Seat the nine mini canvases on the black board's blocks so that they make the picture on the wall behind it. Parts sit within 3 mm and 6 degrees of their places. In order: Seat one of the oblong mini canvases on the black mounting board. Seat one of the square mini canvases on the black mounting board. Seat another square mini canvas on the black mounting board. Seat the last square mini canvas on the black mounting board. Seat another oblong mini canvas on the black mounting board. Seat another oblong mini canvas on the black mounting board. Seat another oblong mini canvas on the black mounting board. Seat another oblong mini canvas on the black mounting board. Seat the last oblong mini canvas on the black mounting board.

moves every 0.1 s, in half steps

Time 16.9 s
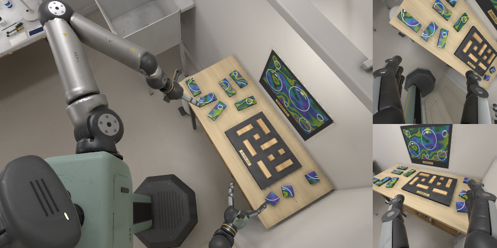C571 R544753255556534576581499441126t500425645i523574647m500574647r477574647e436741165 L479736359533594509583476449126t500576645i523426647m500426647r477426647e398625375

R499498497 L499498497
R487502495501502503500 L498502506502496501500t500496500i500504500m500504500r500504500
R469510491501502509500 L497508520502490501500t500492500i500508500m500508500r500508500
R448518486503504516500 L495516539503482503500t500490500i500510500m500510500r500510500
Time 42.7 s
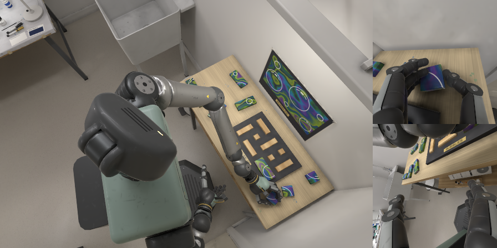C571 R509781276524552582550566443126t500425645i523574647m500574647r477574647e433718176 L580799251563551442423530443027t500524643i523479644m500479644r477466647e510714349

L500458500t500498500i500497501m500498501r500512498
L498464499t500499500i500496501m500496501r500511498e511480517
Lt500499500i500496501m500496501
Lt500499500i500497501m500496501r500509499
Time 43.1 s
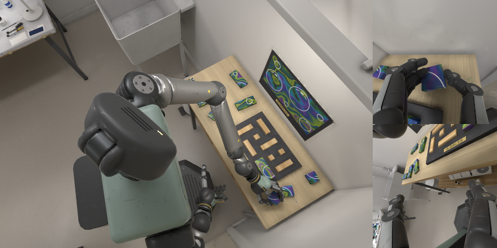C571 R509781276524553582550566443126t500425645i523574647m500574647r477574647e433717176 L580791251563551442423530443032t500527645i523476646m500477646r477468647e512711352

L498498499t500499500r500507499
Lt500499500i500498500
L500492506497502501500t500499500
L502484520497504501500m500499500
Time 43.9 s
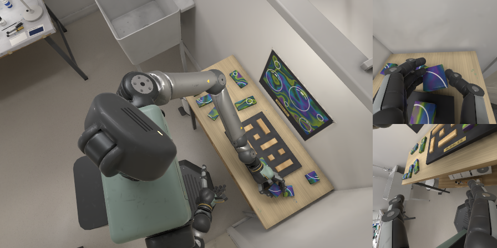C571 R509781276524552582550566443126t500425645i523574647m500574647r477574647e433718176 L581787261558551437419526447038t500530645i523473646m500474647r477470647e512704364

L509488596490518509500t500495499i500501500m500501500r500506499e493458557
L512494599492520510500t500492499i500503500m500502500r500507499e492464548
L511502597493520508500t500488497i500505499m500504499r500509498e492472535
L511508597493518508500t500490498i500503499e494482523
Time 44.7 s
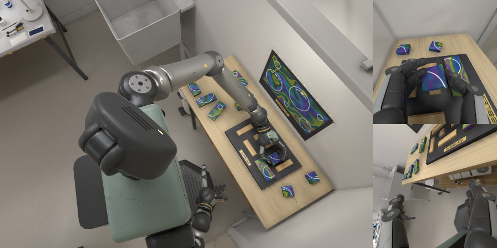C571 R509781276524553582550565443126t500425645i523574647m500574647r477574647e433718176 L586788300533550420406510467034t500528645i523475646m500476646r477469647e510695376

L500502517i500498501m500498500r500506499
L499500508500502500500m500498500
L499500504t500498499i500499500
Lr500505499
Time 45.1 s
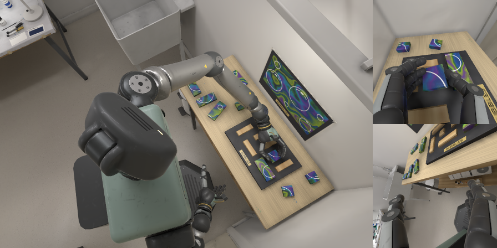C571 R509781276524553582550565443126t500425645i523574647m500574647r477574647e433718176 L586788302531550419405510469038t500529645i523474647m500474646r477469647e510696376

Lt500499500
Lt500498500
Lt500495499i500501500m500501500r500507499
L496504499
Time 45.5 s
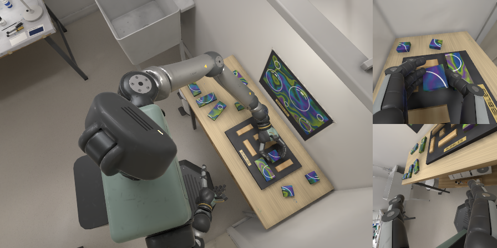C571 R509781276524553582550565443126t500425645i523574647m500574647r477574647e433718176 L586788302532550419405510469038t500530645i523473647m500474646r477470647e510696376

L492514499501500498500r500506499
L492520499t500498500r500503500
L494520498501500498500t500501500i500499500m500499500r500501500
L498516499r500499500
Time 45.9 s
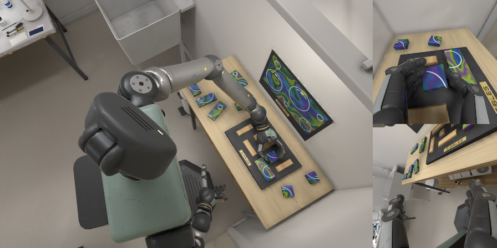C571 R509781276524553582550565443126t500425645i523574647m500574647r477574647e433718176 L585793302532550419405511469038t500530645i523474647m500474646r477469647e509698374

L498510499t500501500i500498500m500498500
L498506499t500501500i500498500m500498500r500499500
Lt500502500i500497500m500498500r500499500
Lt500505500i500494500m500494500r500495500
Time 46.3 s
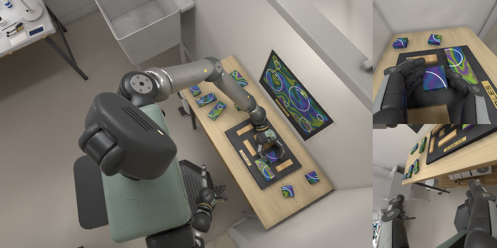C571 R509781276524553582550565443126t500425645i523574647m500574647r477574647e433718176 L585794302532550419405511469042t500532645i523471647m500472646r477468647e509700373

Lm500494500r500496499
Lt500503500r500498499
Lr500501499
Lr500501500
L498488499
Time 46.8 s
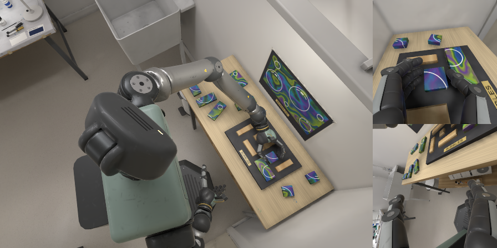C571 R509781276524553582550565443126t500425645i523574647m500574647r477574647e433718176 L585794302532550419405511469050t500535645i523467647m500467646r477466646e509700373

L498472499
L500450506501502498500t500504500i500496500m500496500r500497500e505458527
L503428516504502495500
L508412526509502493500
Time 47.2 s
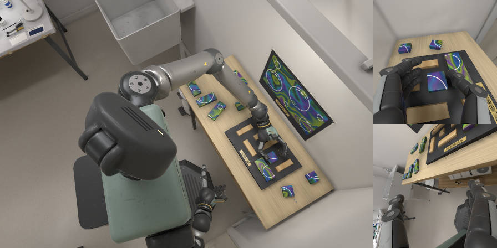C571 R509781276524553582550566443126t500425645i523574647m500574647r477574647e433717176 L586786303532550420405512470054t500537645i523465647m500465646r477465647e509691379

L508406532511504491500
L510404539511504491500e493418544
L510412544514504490500e491422537
L511426542512504489500e490436528
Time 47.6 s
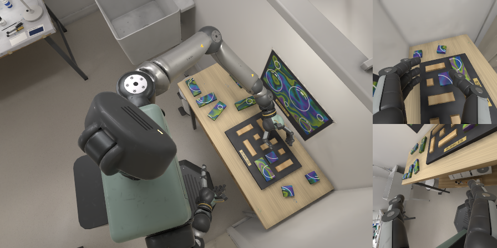C571 R509781276524553582550565443126t500425645i523574647m500574647r477574647e433717176 L588764313535555424406523474058t500538645i523463647m500463646r477463646e507674389

L510448533510504491500
L505470521506504494500
hold
L498496499
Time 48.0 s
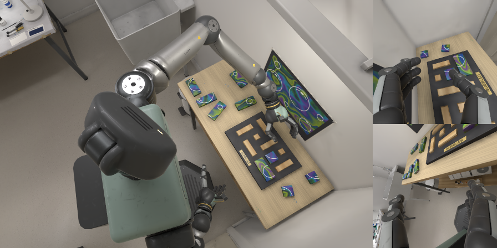C571 R509781276524553582550565443126t500425645i523574647m500574647r477574647e433717176 L590757318536557426407529477058t500538645i523463647m500463646r477463646e506668392

hold
hold
R498502499 L499502497
R498514499e502516501 L498512499e501514498
R498528499e502532501 L498528499e500530500
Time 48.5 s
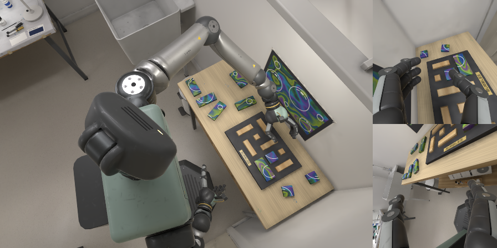C571 R509782276524553582550565443126t500425645i523574647m500574647r477574647e433719176 L590758318536557426407528477058t500538645i523463647m500463646r477463646e506669392

R498542499e502542501 L498542499e501542498
R499548497e504544501 L499548497e503548497
R499544497e502544501 L499544497e501544498
R498542499e502544501 L498540499e500542500
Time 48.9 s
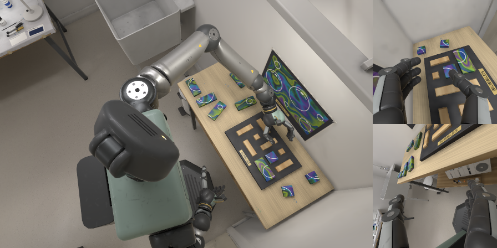C571 R509792276524553582550565443126t500425645i523574647m500574647r477574647e433728176 L590769317536557426407528477058t500538645i523463647m500463646r477463646e506678392

R498542499e502544501 L498540499e500542500
R498540499e502542501 L498540499e500542500
R499538497e500540500 L498538499e500540500
R499538497e500540500 L498536499e500540500
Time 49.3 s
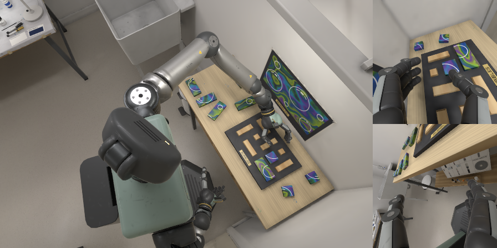C571 R509801276524553582550565443126t500425645i523574647m500574647r477574647e433737176 L590778318536557426407528477058t500538645i523463647m500463646r477463646e506688392

R498536499e500542500 L499534497e500538500
R498526499e499540497 L499526497e499532502
R498512499 Le499516502
hold
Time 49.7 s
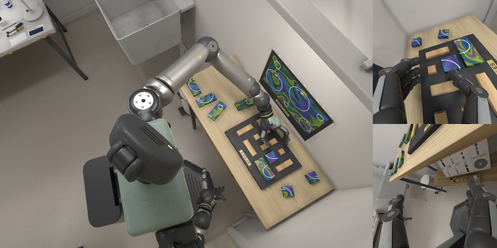C571 R509807276524553582550566443126t500425645i523574647m500574647r477574647e433744176 L590784318536557426407528477058t500538645i523463647m500463646r477463646e506694392

hold
hold
hold
L511498487500498500500
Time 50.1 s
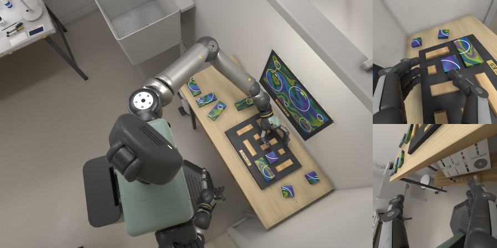C571 R509807276524553582550565443126t500425645i523574647m500574647r477574647e433744176 L590783317536557426407528477058t500538645i523463647m500463646r477463646e506694392

L527496471500496500500
L544494454498494499500
L556494441496492499500
L563498433497490497500
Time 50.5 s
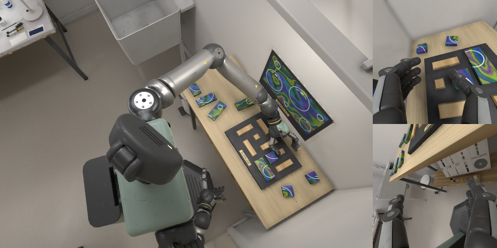C571 R509807276524553582550565443126t500425645i523574647m500574647r477574647e433744176 L601782307540555427408528472058t500539645i523463647m500463646r477463646e512697386

L569502429497490497500e549526437
L572506426497490497500e551528427
L572512426497488497500e544536422
L570518425497488497500e541544413
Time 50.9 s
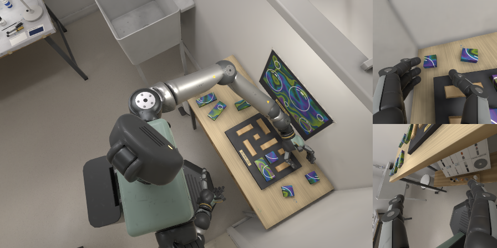C571 R509807276524553582550565443126t500425645i523574647m500574647r477574647e433744176 L617785291546553429411529464058t500539645i523463647m500463646r477463646e522704370

L567524430497490497500e535546404
L560524438497490497500
L549524449499492497500
L533516467499494497500
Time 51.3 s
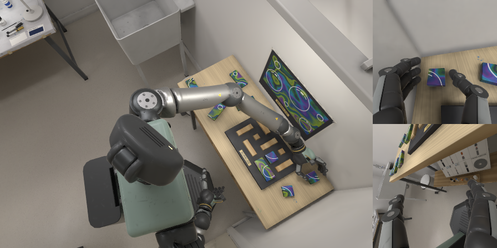C571 R509807276524553582550566443126t500425645i523574647m500574647r477574647e433744176 L630790278551551430414529459058t500539645i523463647m500463646r477463646e528713351

L520510479
L510504491
L503500497500498500500
hold
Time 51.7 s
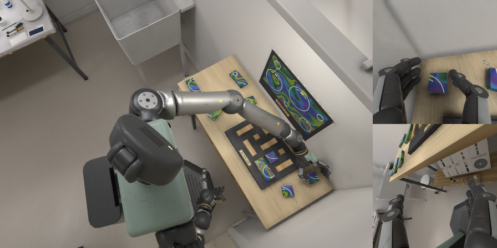C571 R509807276524553582550566443126t500425645i523574647m500574647r477574647e433744176 L632791276552550431414529457058t500539645i523463647m500463646r477463646e529716344

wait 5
L497498501
hold
hold
L495514502501500498500
L495528502t500498500i500502500m500502500r500502500
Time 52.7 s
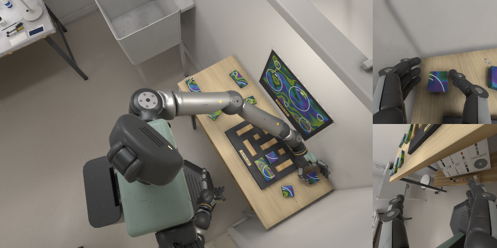C571 R509807276524553582550566443126t500425645i523574647m500574647r477574647e433744176 L632794276552550431415530457058t500539645i523463647m500463646r477463646e529717343

L494532500t500495500i500505500m500505500r500505500
L496528499498500499500
L497522501t500495500i500505500m500505500r500505500
L496512499t500497499i500502500m500501500r500501500
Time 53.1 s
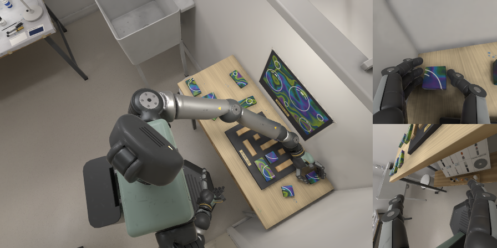C571 R509807276524553582550566443126t500425645i523574647m500574647r477574647e433744176 L632799276552550430415530457049t500534645i523468647m500468646r477468647e527722337

L497504501t500490498i500505499m500505499r500505499
Lt500499500i500501500m500500501r500501500
Lt500494499i500503500m500503500r500504500
Lt500488497i500506499m500506499r500508499
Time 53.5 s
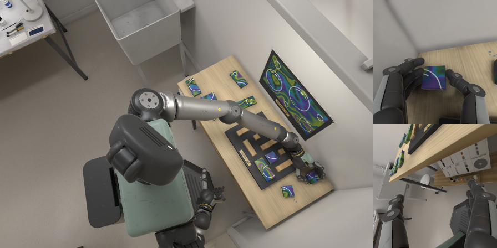C571 R509807276524553582550566443126t500425645i523574647m500574647r477574647e433744176 L632800276552550431415530457042t500530644i523471646m500470646r477469647e527723336

Lt500481494i500510498m500510498r500512498
L497494501t500484495i500507498m500507498
L497480501t500488497i500505499m500505499
L497466501t500494500i500500501m500501501r500513498
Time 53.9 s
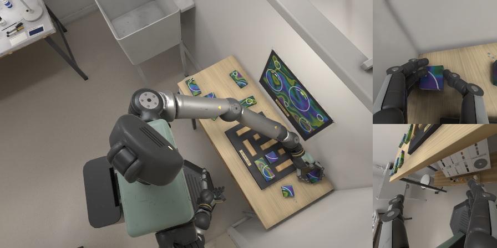C571 R509807276524552582550566443126t500425645i523574647m500574647r477574647e433744176 L632799276552550431415530457029t500525643i523479644m500479645r477466647e527722338

L497458501t500497500i500498501m500498501r500511498
L498456499t500499500i500497501m500496501r500510498
L497470501t500499500i500497501m500496501r500509499
Lt500499500i500497501r500507499
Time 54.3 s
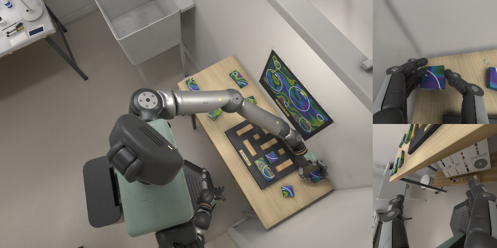C571 R509807276524552582550566443126t500425645i523574647m500574647r477574647e433744176 L632791277552550431415530457034t500528645i523477646m500476646r477468647e528716345

Lt500499500m500498500
L498498499t500499500i500498500m500498500
Li500498500r500505499
hold
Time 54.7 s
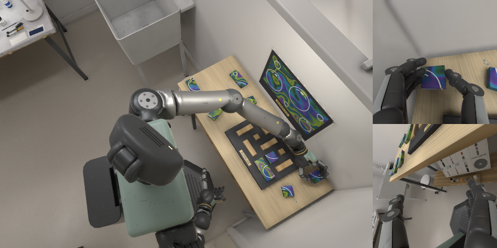C571 R509807276524553582550566443126t500425645i523574647m500574647r477574647e433744176 L632791276552550431415530457038t500530645i523474646m500474646r477469647e528716345

L495494502500496500500t500499499
L490486505500490500500i500499500m500499500
L485480514500482500500
L479482518500476500500t500496499i500501500r500505499
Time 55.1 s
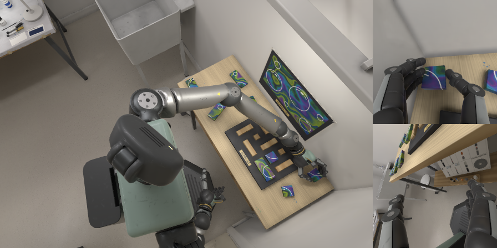C571 R509807276524552582550566443126t500425645i523574647m500574647r477574647e433744176 L630788278559550436419530449040t500531645i523473646m500473646r477469647e527715352

L473484522501470498500t500493499i500502500m500502500r500506499
L471488524501464498500t500490498i500504499m500504499r500508499
L469490523500462500500
L469492523500462500500t500494499i500501500m500501500r500507499
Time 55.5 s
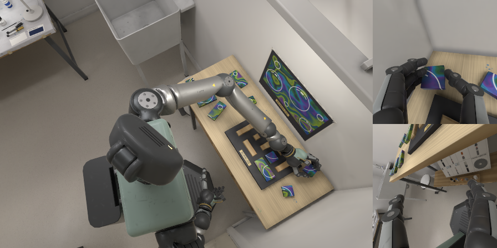C571 R509807276524553582550566443126t500425645i523574647m500574647r477574647e433744176 L625787283572550452433530432035t500528645i523476646m500476645r477469647e522716363

L473492524500462500500t500497500i500499501m500499501r500506499e473528522
L471496524500462500500t500498500i500498501m500498501e472536514
L471494524500462500500i500498500e470542507
L471494524500462500500t500498499m500498500r500505499e475540500
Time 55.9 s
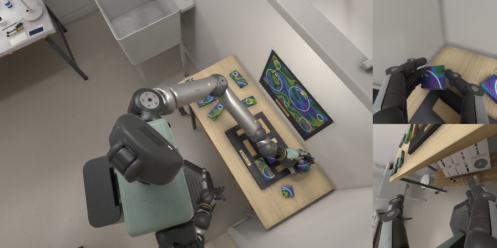C571 R509807276524553582550566443126t500425645i523574647m500574647r477574647e433744176 L618785290583550477458530414037t500529645i523475646m500474646r477469647e516723367

L471498522500462500500t500499499e484532492
L473498522501462498500i500499500e484534484
L473500522501462498500e486536478
L471504522500462500500t500496499m500501500r500505499e498524476
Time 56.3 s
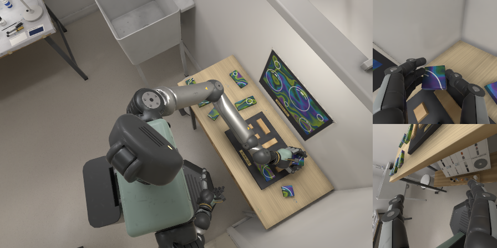C571 R509807276524553582550566443126t500425645i523574647m500574647r477574647e433744176 L613785295587550501484529406040t500531645i523474646m500473646r477469647e512730365

L473502522500460500500t500493499i500502500m500502500r500506499
L473502522501460498500t500492499m500503500r500507499
L474504521501462498500
L475506523502462501500t500495499m500501500r500506499
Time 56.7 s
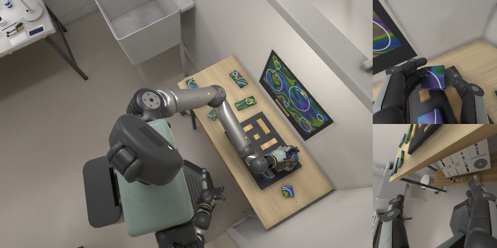C571 R509807276524553582550566443126t500425645i523574647m500574647r477574647e433744176 L607787301583550526512529405035t500529645i523476646m500476646r477469647e514732359

L475506523502460501500t500497499i500499500m500499500r500506499
L475506523501462498500t500498499m500498500r500505499
L478506522501464498500t500499500i500498500
L478506520500466500500m500498500
